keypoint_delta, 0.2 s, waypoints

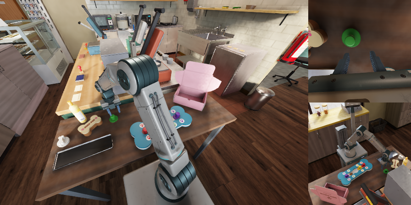R -274 545 469, 1 100 0, 87 -1 49, 49. Base. Camera 638, 0 69 72, 100 0 0

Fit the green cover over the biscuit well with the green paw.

R469515509500500500500500500 B500500500
